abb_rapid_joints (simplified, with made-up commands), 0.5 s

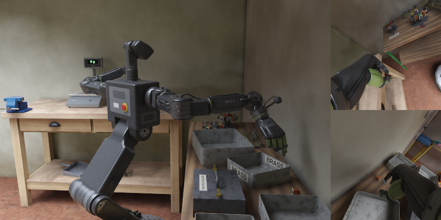R joints 86 120 -83 90 54 -79 97, 145 -793 157, 23 -14 -96, -49 -87 1, 19, tips 15 23 124, 16 71 126, 7 43 74, -10 40 66, -21 39 60. L joints 103 96 -77 133 101 -73 10, 332 309 224, 1 0 -100, -87 50 -1, 0, tips 15 -36 124, 16 -58 125, 6 -43 75, -10 -40 66, -21 -39 59. Torso joints 372. Base. Camera -909 -1302 562, 65 73 -21, 74 -67 -2
T_ROB_R: MoveAbsJ [85.5,120.3,-83.0,89.9,54.3,-79.4,96.7], v10, fine, tool0;
T_ROB_R: g_MoveTo 19.1;
T_ROB_R: Set_thumb [14.9,22.9,124.5];
T_ROB_R: Set_index [15.5,70.7,125.6];
T_ROB_R: Set_middle [6.6,43.3,74.3];
T_ROB_R: Set_ring [-9.8,39.9,66.1];
T_ROB_R: Set_little [-21.1,38.8,59.8];
T_ROB_L: MoveAbsJ [103.4,95.7,-76.9,132.8,101.2,-73.0,10.1], v10, fine, tool0;
T_ROB_L: g_MoveTo 0.0;
T_ROB_L: Set_thumb [15.1,-35.9,124.4];
T_ROB_L: Set_index [15.8,-57.6,125.3];
T_ROB_L: Set_middle [6.2,-43.4,74.7];
T_ROB_L: Set_ring [-9.8,-40.4,65.8];
T_ROB_L: Set_little [-21.0,-38.9,59.4];
Set_torso [372.2];
Set_base [0.0,0.0,0.0];

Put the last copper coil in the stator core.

T_ROB_R: MoveAbsJ [85.8,111.0,-93.9,70.9,52.2,-76.0,113.3], v200, fine, tool0;
T_ROB_R: g_MoveTo 18.7;
T_ROB_R: Set_thumb [15.1,22.9,124.4];
T_ROB_R: Set_index [15.5,70.8,125.6];
T_ROB_R: Set_middle [6.6,43.3,74.0];
T_ROB_R: Set_ring [-9.9,39.9,66.1];
T_ROB_R: Set_little [-21.6,38.6,59.8];
T_ROB_L: MoveAbsJ [103.4,95.8,-76.9,132.9,101.2,-73.1,10.2], v10, fine, tool0;
T_ROB_L: Set_thumb [14.9,-35.9,124.4];
T_ROB_L: Set_index [15.5,-58.5,126.0];
T_ROB_L: Set_middle [5.7,-43.9,74.4];
T_ROB_L: Set_ring [-9.9,-40.1,66.4];
T_ROB_L: Set_little [-21.2,-39.1,59.1];
